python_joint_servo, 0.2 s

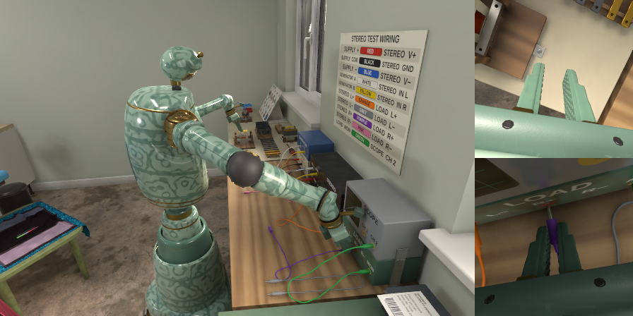R joints 90 68 -117 79 87 -39 45, 532 -521 44, 40 -8 -91, -20 -98 -1, 10. L joints 2 60 17 109 91 -101 40, 444 505 161, 39 1 -92, 1 -100 -1, 23. Torso joints 311. Base. Camera 58 -1135 707, 19 89 -41, 97 -24 -7
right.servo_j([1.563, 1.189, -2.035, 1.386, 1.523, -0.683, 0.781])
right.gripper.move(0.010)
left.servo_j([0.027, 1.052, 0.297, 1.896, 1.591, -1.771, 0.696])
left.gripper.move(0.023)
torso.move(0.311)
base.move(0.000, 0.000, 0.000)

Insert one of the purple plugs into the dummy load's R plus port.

right.servo_j([1.551, 1.146, -2.020, 1.315, 1.576, -0.682, 0.730])
right.gripper.move(0.000)
left.servo_j([0.029, 1.052, 0.294, 1.895, 1.591, -1.771, 0.697])
